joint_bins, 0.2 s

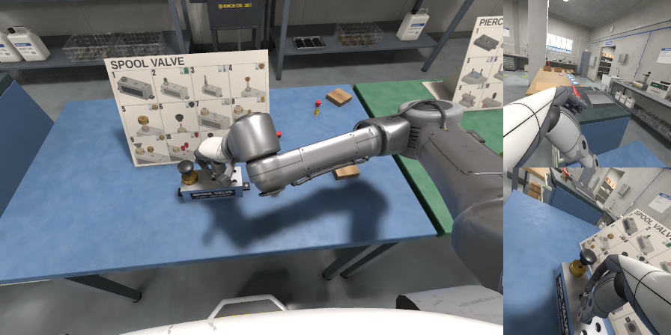R joints 62 37 -81 131 30 -70 63, 473 57 73, 2 2 -100, 65 76 3, 2, tips 18 38 122, 19 65 123, 7 48 70, -11 45 62. L joints -29 80 58 144 -135 98 -57, 412 515 330, 75 6 -66, -7 -98 -17, 104, tips 9 10 133, 25 -112 135, 6 -113 135, -11 -113 131. Torso joints 738. Base. Head -6 54. Camera 126 -5 577, 58 -6 -81, -10 -100 0

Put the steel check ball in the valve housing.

127 128 128 127 127 129 127 1 128 128 128 128 128 128 128 128 128 128 128 128 128 128 128 128 128 128 128 255 128 128 128 128 128 128 128 128 128 128 128 128 128 128 128 128 128 128
